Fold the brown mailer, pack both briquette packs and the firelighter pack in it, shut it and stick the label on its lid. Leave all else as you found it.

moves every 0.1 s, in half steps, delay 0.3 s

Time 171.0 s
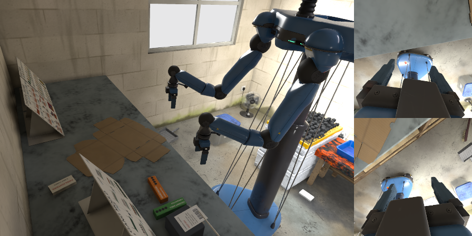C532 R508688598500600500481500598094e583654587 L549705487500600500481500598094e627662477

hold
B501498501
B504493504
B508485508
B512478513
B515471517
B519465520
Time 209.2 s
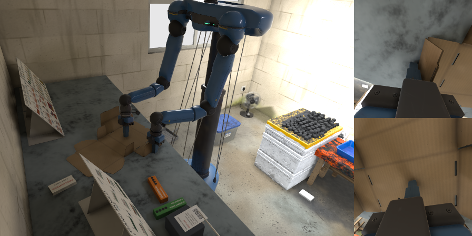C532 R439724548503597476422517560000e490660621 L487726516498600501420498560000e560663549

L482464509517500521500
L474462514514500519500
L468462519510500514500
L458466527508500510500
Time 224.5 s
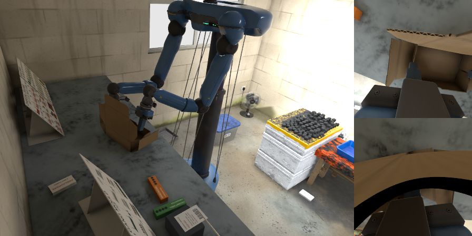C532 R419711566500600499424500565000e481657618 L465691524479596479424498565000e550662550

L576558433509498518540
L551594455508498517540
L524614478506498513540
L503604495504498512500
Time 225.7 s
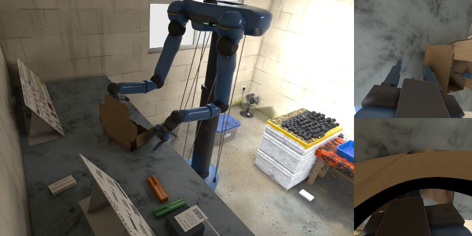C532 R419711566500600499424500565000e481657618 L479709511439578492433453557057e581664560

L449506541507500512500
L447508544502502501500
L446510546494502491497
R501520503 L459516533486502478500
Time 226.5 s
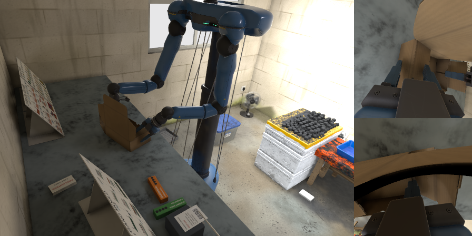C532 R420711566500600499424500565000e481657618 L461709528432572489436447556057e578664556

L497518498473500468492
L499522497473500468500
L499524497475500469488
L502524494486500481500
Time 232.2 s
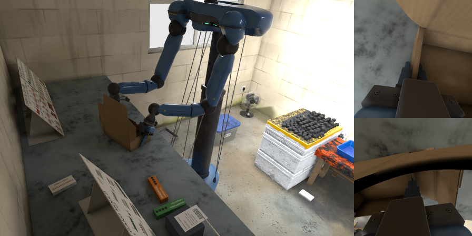C532 R420711566499600499424500565000e480657618 L463722527466587463425499566019e561664554

hold
hold
L497506498
hold
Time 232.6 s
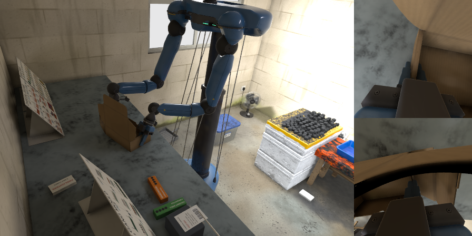C532 R419710567500600499424500565000e481657618 L463721526467586461424500565014e561664554

hold
L497512498498500503504
L497520498
L497526498
L498530496
L498536496
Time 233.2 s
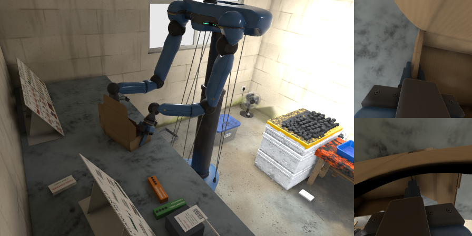C532 R420711567500600499424500565000e481657618 L463721526467586461424500565013e561664554

L499538497
L499538497497500501504
hold
hold
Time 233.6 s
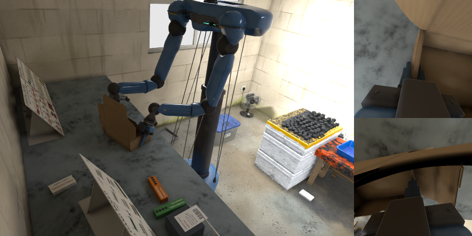C532 R420710566499600499424500565000e481657618 L463722526466585460424500565014e561664554

L498536496497500501510
L498536496497500501505
hold
hold
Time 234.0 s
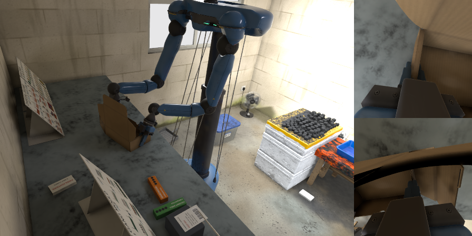C532 R420710566499600499424500565000e480657618 L463722526466586461424500565014e561664554

hold
L497530493
hold
hold
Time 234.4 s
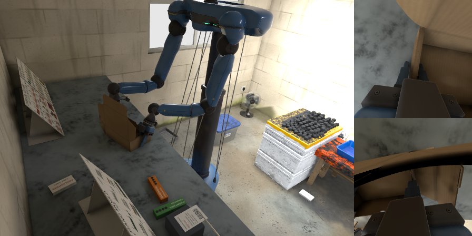C532 R420710566499600499424500565000e480657618 L463723526467587463425500566024e561664554

R484460494480498516500 L497522493492496504481
R472408488462498532500 L497516493
R471388497463500526500 L496514495
R472400513476500511500 L496514495
R447434537482500498500
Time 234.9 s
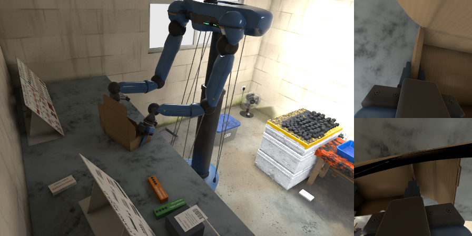C532 R419707566495600493424501565000e483659620 L463723526467587463425500566014e561664554

R420472560483500493540
R411518568483502489540
R418558566483502486540
R443592546483500489540
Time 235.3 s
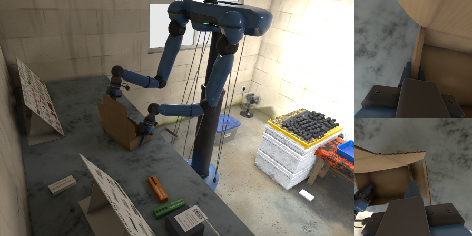C532 R411686570484595472424506565000e483660625 L463723526468587462425500566013e561664554

R470614523487500491540
R491608506488502492533
R504584493488502492500
R518538483482504491500
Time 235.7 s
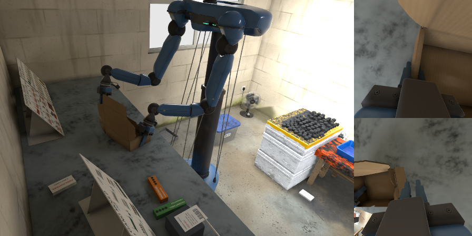C532 R395696583492591460425521563024e475658630 L463723526468587463425500566013e561664554

R527490474474506488500
R534474470471506486500
R539478466471506483500
R543486461472506484500
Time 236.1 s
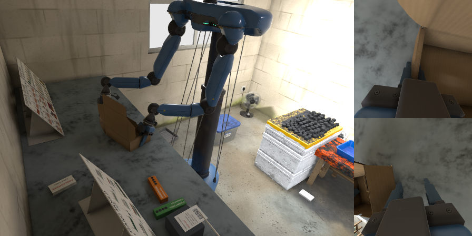C532 R396713582497586449428533561057e474658632 L463723526468587463425500566013e561664554

R544494459474506485500
R545502458480504487500
R548506457488500489500
R550510454498500496500
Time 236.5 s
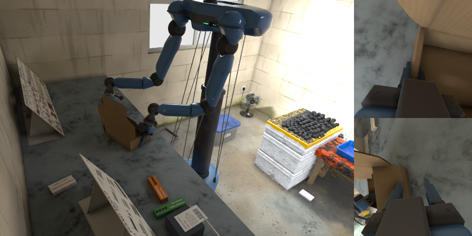C532 R404708575503573432436554555057e480660634 L463723526468587463425500566013e561664554

R553512453507498504500
R540516464517498518497
R515514484524500528495
R504514493528500530500
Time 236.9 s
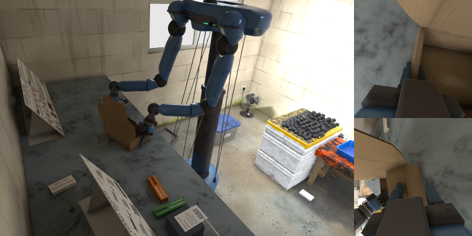C532 R415707566506565425441563550057e487662634 L463723526468587462424500565013e561664554

R503516495528498533494
R502518497528498533500
R502520497526500529494
R499524497526500529500
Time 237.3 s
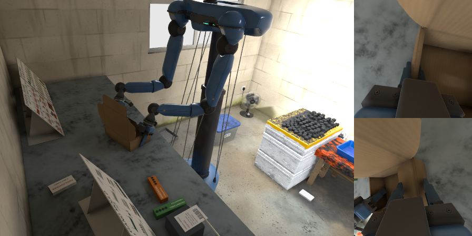C532 R420710562493577436431542559053e495663634 L463723526468587462424500565013e561664554

R499530497526500527490
R496530502516500515490
R499534502505498503490
R496534502501498498485
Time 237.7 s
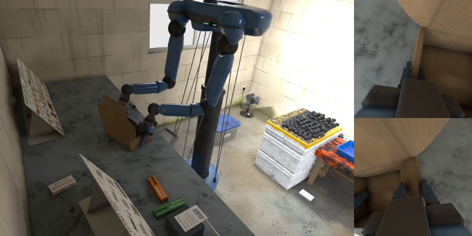C532 R420713562472584454424511565045e501664636 L463723526468587462424500565013e561664554

R497534501
R496536502502500497500
R495538504504500498490
R495532504504500498490
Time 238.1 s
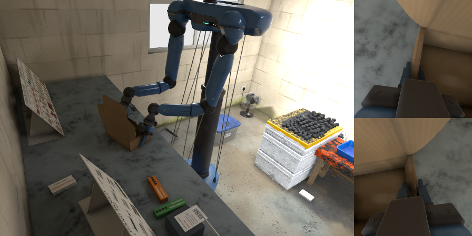C532 R418716563465584459424500565025e502664636 L463723526468587462424500565013e561664554

R500524500504500498491
R498518499503500499492
R501518498501498498493
R501522498501498498493
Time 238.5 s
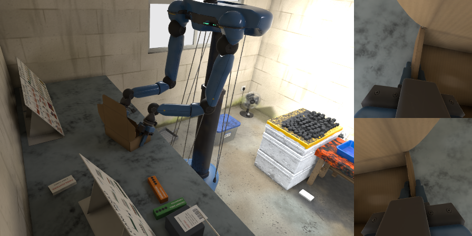C532 R417720564465584459424501565017e501664635 L463723526468587462424500565013e561664554

R501528498504500498493
R501528498504500498500
hold
hold
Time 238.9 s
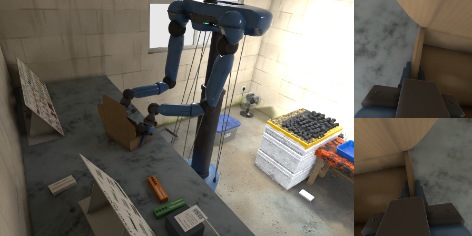C532 R417720564465584458424501565013e501664636 L463723526468587462424500565013e560664554

R502528497
hold
R502528497502498497504
R502532497
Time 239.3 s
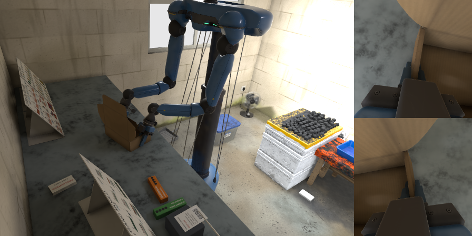C532 R417720564465584459424500565012e501664635 L463723526468587462424500565013e560664554

R502536497
R502542497
R502544497502498497504
R502544497
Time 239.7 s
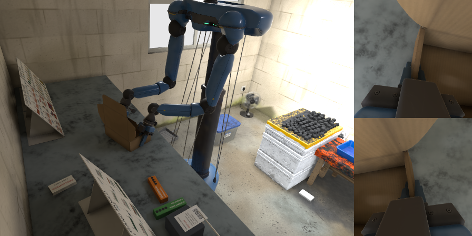C532 R417720564465584459424500565012e501664635 L463723526468587462424500565013e560664554

R502544497
hold
R501542496498498499510
R501540496498498499505
